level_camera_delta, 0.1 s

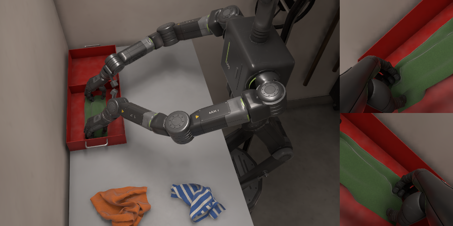R -353 1213 1045, -4 100 -1, -97 -4 -25, 33, tips 15 23 124, 21 71 125, 4 71 125, -13 71 122, -27 73 110. L -322 1213 843, -5 100 0, 99 5 10, 33, tips 15 -23 124, 21 -71 125, 4 -72 125, -13 -72 122, -28 -73 109. Base. Camera 1234, 0 79 62, 100 0 0

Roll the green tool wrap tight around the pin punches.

R500503500500500500492t500505500i500495500m500496500r500494500l500496500 L500501500500500500478t502477494i500511498m500505499r500504500l501504500 B500500500
